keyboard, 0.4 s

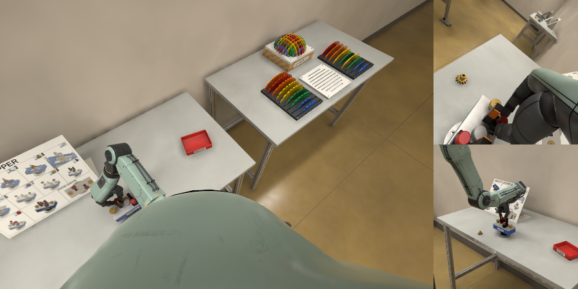R -428 865 268, 0 100 0, -77 0 -63, 2, tips 19 41 148, 21 72 149, 8 52 82, -13 49 73. Base. Camera 988, 0 85 53, 100 0 0

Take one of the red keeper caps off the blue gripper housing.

> d1 r39 s1 x2 index 0 -1 0 middle 0 1 -3 ring 0 1 -3
